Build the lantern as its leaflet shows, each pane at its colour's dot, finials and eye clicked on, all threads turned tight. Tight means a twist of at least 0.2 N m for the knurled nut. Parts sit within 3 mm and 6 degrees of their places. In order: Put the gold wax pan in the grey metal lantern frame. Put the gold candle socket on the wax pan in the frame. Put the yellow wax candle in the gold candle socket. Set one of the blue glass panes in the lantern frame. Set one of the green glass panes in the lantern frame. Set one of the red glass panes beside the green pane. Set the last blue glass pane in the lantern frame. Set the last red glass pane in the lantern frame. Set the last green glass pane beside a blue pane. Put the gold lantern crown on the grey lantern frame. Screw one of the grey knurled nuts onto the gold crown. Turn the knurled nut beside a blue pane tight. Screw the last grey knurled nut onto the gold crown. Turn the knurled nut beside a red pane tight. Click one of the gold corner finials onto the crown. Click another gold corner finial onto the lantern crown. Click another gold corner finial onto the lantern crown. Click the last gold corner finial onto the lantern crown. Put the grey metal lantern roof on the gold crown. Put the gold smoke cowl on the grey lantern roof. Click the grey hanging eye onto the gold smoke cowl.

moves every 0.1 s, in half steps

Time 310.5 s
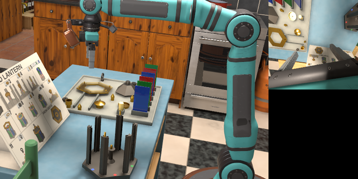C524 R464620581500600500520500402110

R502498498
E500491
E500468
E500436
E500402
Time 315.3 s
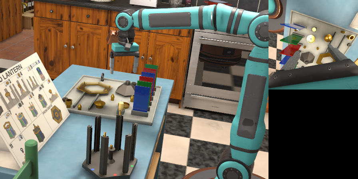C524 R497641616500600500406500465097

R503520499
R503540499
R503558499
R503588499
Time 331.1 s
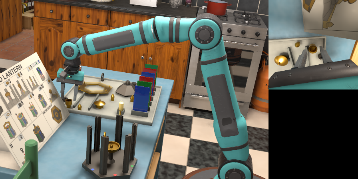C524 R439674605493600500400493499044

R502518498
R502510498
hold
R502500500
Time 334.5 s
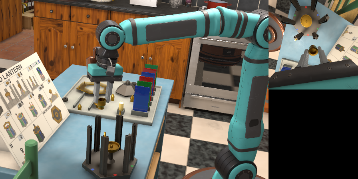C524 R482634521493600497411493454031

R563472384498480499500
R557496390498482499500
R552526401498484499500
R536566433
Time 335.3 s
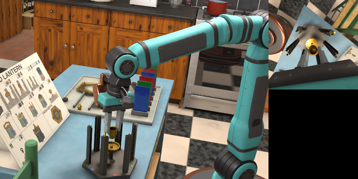C524 R493650500494600497417493444031

R502538501
R502522501
R502510501
R502502501
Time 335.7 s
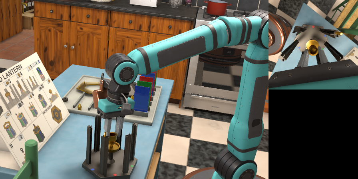C524 R493654500494600497417493444031

hold
hold
hold
hold
R501498503
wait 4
R503500502
R503504502498500499500
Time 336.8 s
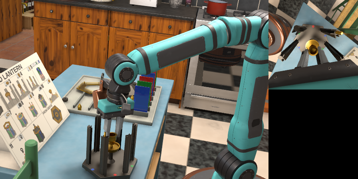C524 R493655501494600497417493444031

R503508502
R502510501
R502512501
R502512501
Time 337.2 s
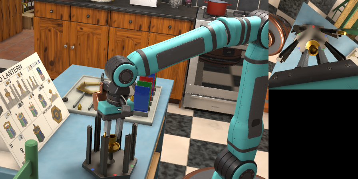C524 R493657501495600496417493444031

R502512501
R502510501
hold
hold
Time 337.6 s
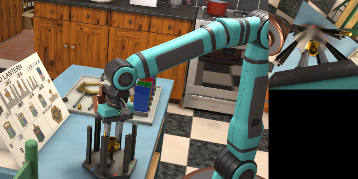C524 R493659501495600496417493444031

hold
R502498501500500500512
hold
hold
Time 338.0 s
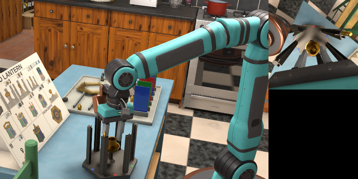C524 R493659501495600496417493444043

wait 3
R502480501
R502458501
R502428501
R502408504
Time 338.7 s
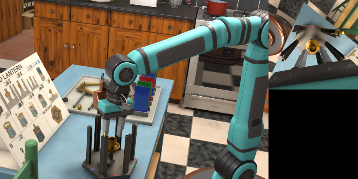C524 R493653501495600496417493444043

R501394520500498500500
R503396543500496500490
R507426579500494500500
R508464612501492498500
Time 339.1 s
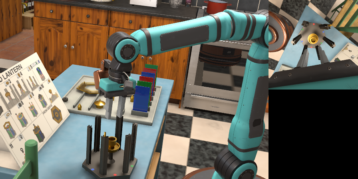C524 R493637507495600496418493443033

R507500632502490497500
R508518639502488497500
R509526639504488498500
R510528641503488500500
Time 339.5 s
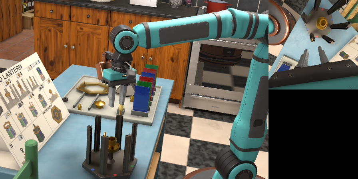C524 R494639529496600496422495438033

R510528641503488500500
R510528641504490498500
R509528640504490498500
R508530638504488498500
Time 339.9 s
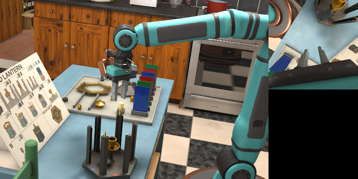C524 R495643553498600497426496433033

R508530640504488498500
R508528640504488498500
R510528641504488499500
R509532640503488497500
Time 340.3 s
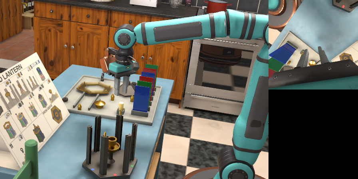C524 R497648576499600498431498428033

R508544636503490497500
R507554626504490499500
R506562597
R505560564503494500500
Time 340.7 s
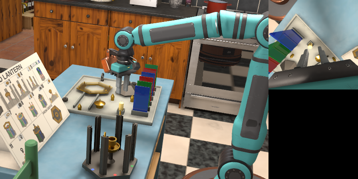C524 R498657597500600499435499424033

R503550531
R503536513
R503522503503500500500
R503512500
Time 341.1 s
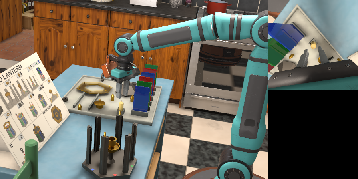C524 R498664601500600499436500423033

hold
hold
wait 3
R502498499
R502498496
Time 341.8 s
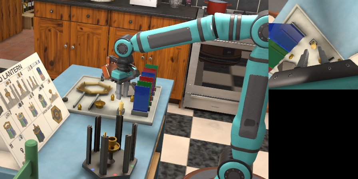C524 R498665601500600500436500423033

hold
hold
hold
R502504499
R502514499
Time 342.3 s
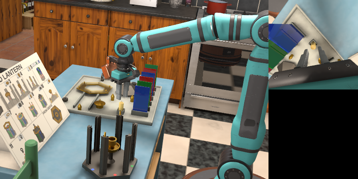C524 R498665601500600500436500423033

R502526499
R503536500
R503540500
R502540499
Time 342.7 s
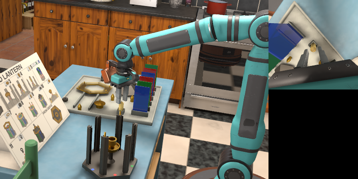C524 R498671601500600500436500423033

R502534499
R502524499
R502514499
hold
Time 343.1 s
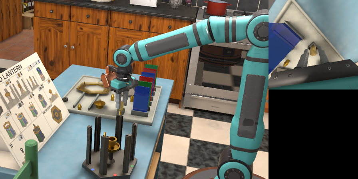C524 R498676601500600500436500423033

R502502499
hold
R503500500500500500467
R502498499
